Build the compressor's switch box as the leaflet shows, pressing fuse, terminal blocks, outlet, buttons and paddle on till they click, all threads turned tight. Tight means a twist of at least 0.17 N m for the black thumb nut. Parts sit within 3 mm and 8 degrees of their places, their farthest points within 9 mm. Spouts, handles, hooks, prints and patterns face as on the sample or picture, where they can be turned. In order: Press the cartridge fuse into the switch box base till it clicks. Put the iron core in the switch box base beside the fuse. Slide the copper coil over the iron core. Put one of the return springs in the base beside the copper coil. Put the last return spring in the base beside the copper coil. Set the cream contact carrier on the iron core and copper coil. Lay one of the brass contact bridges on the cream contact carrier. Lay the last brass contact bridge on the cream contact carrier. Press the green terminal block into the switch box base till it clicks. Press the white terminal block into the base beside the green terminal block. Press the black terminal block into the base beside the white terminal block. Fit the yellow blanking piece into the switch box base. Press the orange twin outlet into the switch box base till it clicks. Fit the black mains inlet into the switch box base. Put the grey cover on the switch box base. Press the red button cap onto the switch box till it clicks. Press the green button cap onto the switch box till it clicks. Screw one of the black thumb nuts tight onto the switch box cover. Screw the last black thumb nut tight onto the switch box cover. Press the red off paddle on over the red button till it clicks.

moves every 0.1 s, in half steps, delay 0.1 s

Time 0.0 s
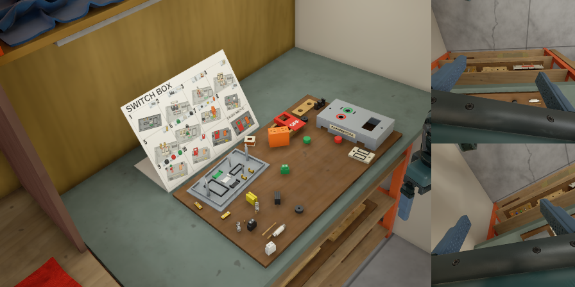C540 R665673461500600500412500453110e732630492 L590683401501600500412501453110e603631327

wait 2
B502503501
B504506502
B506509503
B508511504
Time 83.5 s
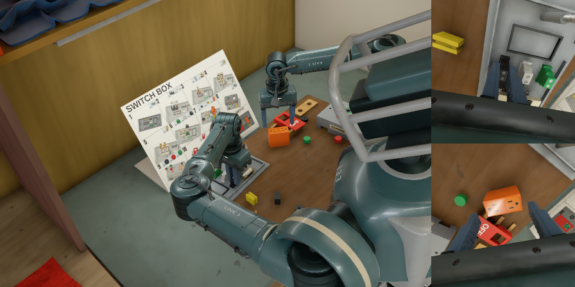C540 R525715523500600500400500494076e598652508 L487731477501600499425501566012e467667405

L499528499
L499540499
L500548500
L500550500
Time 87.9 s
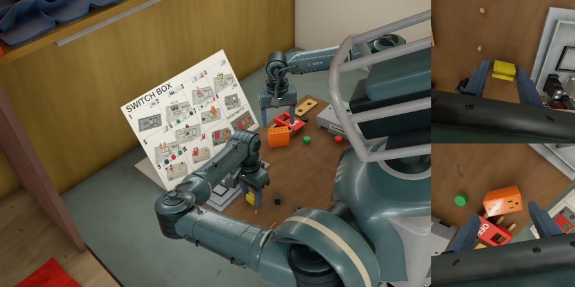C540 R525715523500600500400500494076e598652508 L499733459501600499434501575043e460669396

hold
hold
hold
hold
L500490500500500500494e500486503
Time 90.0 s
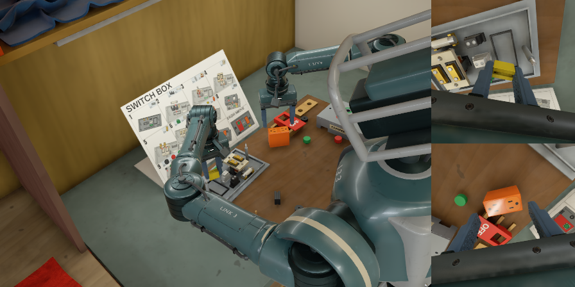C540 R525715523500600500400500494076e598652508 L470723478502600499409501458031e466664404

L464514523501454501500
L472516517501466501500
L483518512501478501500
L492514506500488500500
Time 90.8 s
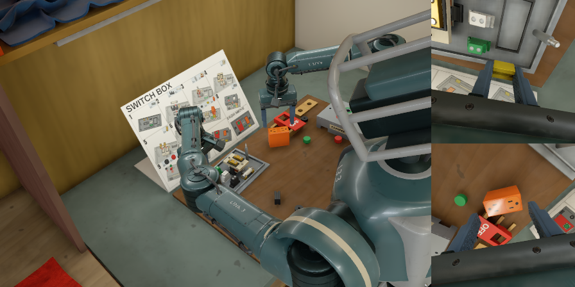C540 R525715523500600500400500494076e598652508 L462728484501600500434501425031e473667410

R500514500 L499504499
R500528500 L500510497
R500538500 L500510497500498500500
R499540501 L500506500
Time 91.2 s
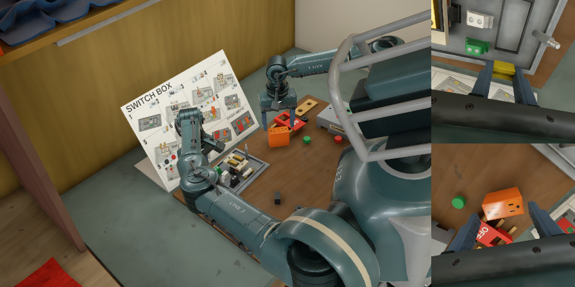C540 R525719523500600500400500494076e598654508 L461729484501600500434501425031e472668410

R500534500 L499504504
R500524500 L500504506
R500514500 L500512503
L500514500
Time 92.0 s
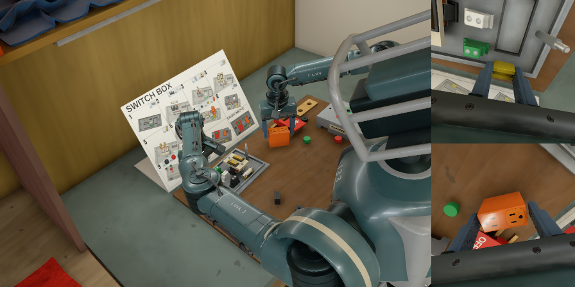C540 R525726523500600500400500494076e597657508 L461732484501600500434501425031e473669411

L500500500500500500508
hold
hold
hold
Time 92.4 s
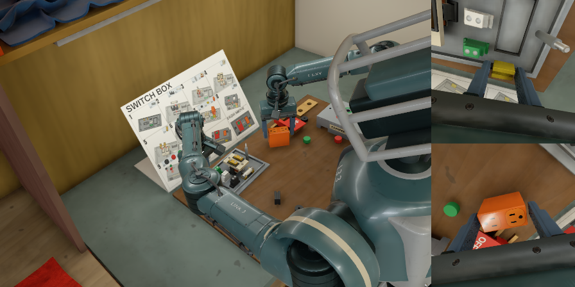C540 R525726523500600500400500494072e597657508 L461732484501600500434501425039e473669411

hold
hold
hold
R500488500 L501488499e494486497
R500468500501502499490 L501464496500502500500
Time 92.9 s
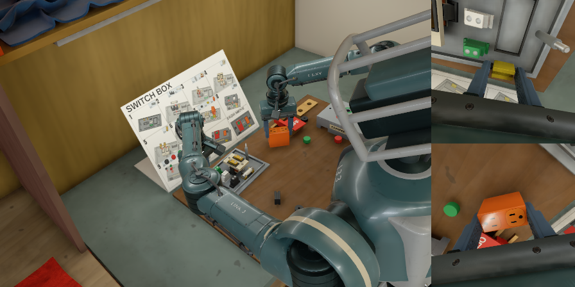C540 R525726523500600500400500494065e597657508 L461732484501600500434501425039e473669411

R491446492500504500500 L504444482500506500500
R477430480500510500500 L514434455500512500500
R461428465500516500500 L519436429500518500500
R444438451500522500500e453464488 L523446413500524500500
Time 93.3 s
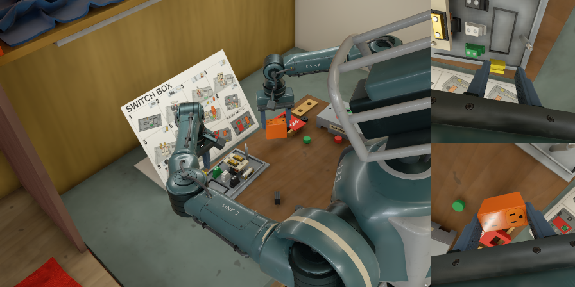C540 R522714520500600501400500500064e596653508 L463719478500600500429501429039e466663404

R436456443500528500500 L527460406499526499500
R431470439500530500500 L528468402499526499500e454480416
R428480436500530500500 L528472402499528499500
R427486434500530500500 L527476401499528499500
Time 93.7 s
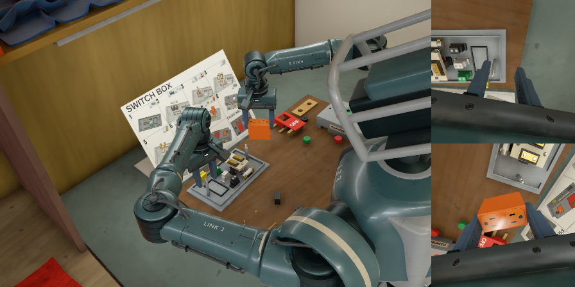C540 R507705507501600500402500521064e584647505 L469710457500600501417500445039e453658385

R427494434500530500500 L528480399499528499500
R427500434499532501500 L528484399499528499500
R428506433500532503500 L527490406499526499500
R428514436501530501500 L523494419499522499500e492492436
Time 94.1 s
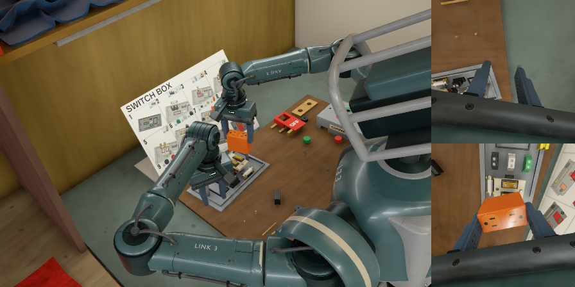C540 R491704493501600500410501544064e567646497 L475706435500600501407500463039e447656367

R430526437500528500500 L519498438497518500500
R434538441500528500500 L514500457499512499500
R446548453500524503500 L508502474499508499500
R464556468500516503500
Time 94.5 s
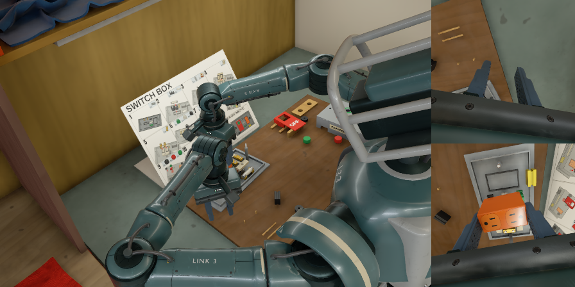C540 R476710479501600500422501562064e552650486 L479706422500600500403500475039e446656356

R481552485500508500500
R494540494
R499524499
hold
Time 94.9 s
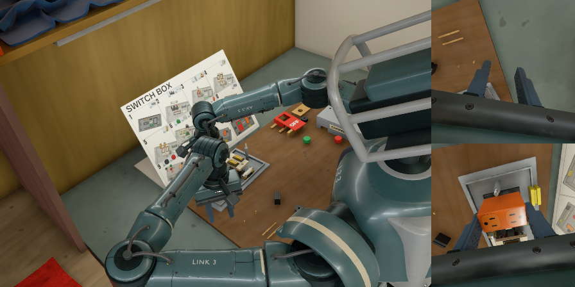C540 R472721476501600500425501566064e546657481 L479706422500600500403500476039e446656355

hold
hold
hold
R501504501
R501510501
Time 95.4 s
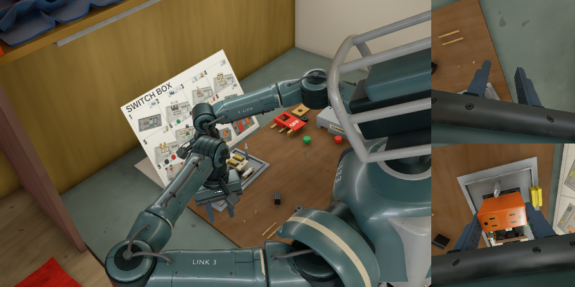C540 R472722476501600500425500566064e546657481 L479706422500600500403500476039e446656355

R500518500
R500522500
R500526500
R500534500
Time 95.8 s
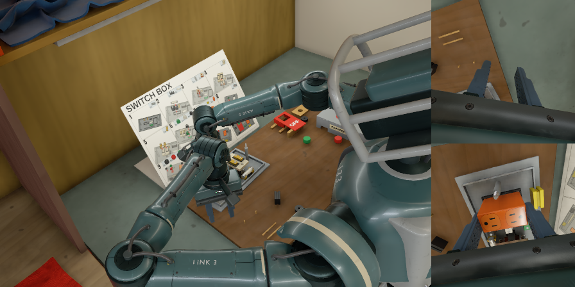C540 R473724476500600500425500566064e546658481 L479706422500600500403500476039e446656355

R500544500
R500552500
R500552500
R500546500
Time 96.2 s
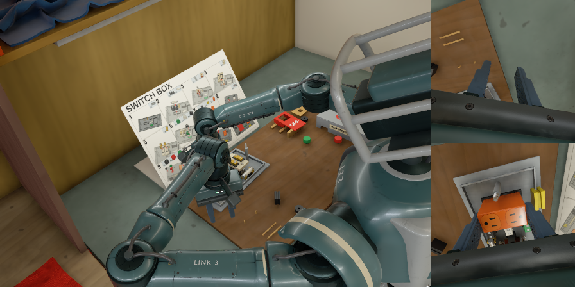C540 R473725476500600500425500566064e546659480 L480705421500600500403500476039e446656355

R500534500
R500522500
R500510500
R500502500 L497500500
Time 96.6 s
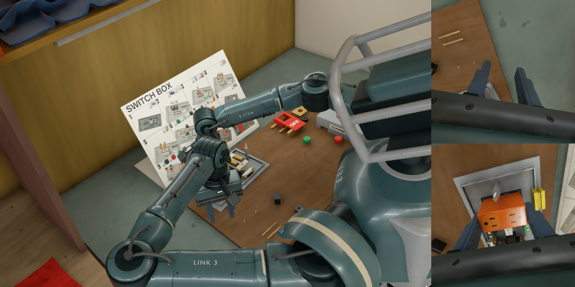C540 R473725476500600500425500566064e546659481 L479706422500600500403500476039e446656355

R500500500
hold
hold
hold
R500500500500500500510
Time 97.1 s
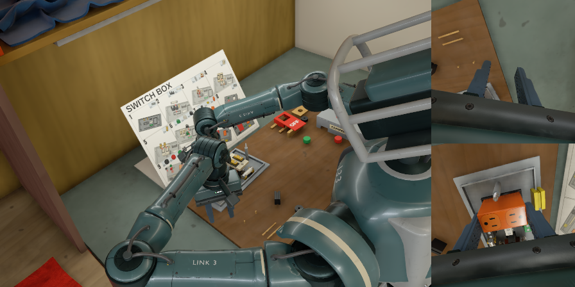C540 R473725476500600500425500566064e546659481 L479706421500600500403500476039e446656354

R500500500500500500506
hold
hold
R500496500 L500500497
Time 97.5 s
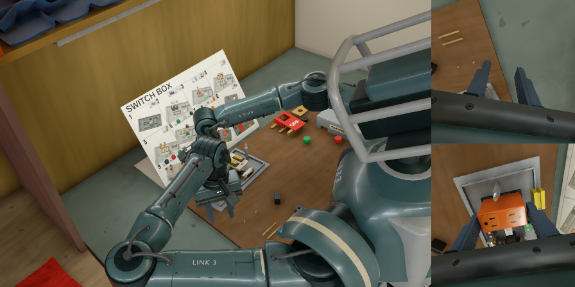C540 R472725476500600500425500566070e546659481 L479706422500600500403500476039e446656354

R500478500 L500494486500498500500
R501460499 L500490469
R506454497500498500500e504466504 L499492455500496500500
R513460496500494500500e511470511 L499500449500494500500
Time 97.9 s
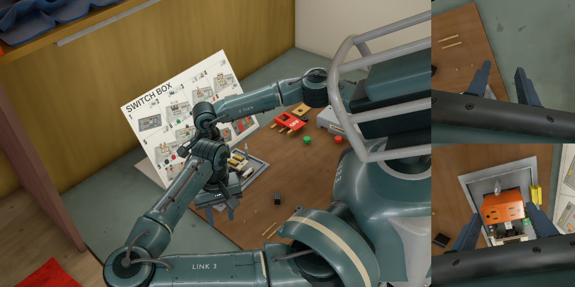C540 R473719476500600500425500566070e547656481 L479704417500600500403500474039e446655351

R532476487500486500500e529478528 L500508460
R555492481500478500500 L500512477
R573500476499470499500 L501506490
R584504471499466499500
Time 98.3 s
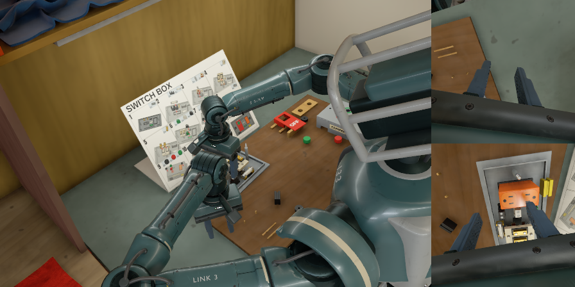C540 R482714473500600501417499556070e553651487 L479706409500600500404500472039e446656342

R587508468500464500500 L500500500
R587512468500464500500
R587516468499466499500
R582518471499468499500
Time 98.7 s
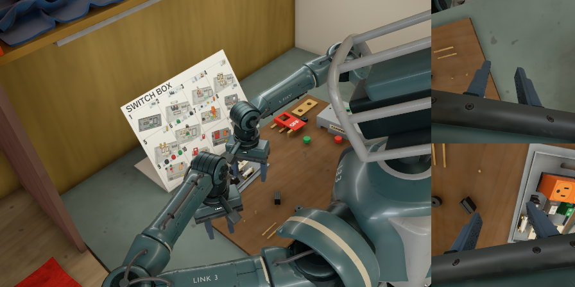C540 R500716466499600501405499532070e566649497 L479706409500600500404500472039e446656342

R572522475499470499500
R556526480499478499500
R537526485501486499500
R520522491501492499500e501502501
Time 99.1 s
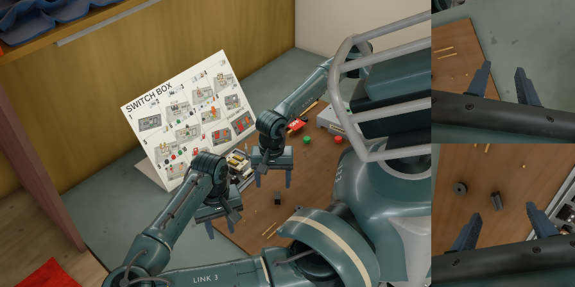C540 R515721460499600501401499512070e575650502 L479706409500600500404500472039e446656342

R508512497
R501504499
hold
hold
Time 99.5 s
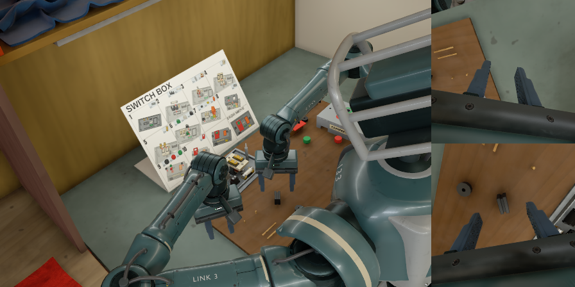C540 R516724460500600501400500510070e575650502 L479706409500600500404500472039e446656342

R500512500500498500460
R500524500500498500460
R499534501500500500460
R499536501500500500468
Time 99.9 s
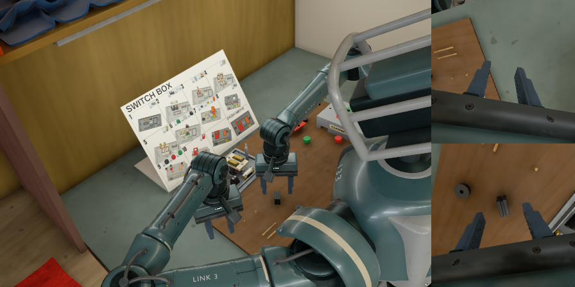C540 R516727460500600501400500509056e575652502 L479706409500600500404500472039e446656342

R500532500
R500522500
R500512500
hold
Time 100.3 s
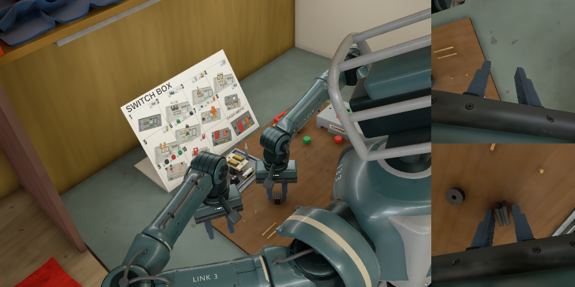C540 R516733460500600501400500509029e574656502 L479706409500600500404500472039e446656342

hold
hold
R500500500500500500484
hold
hold
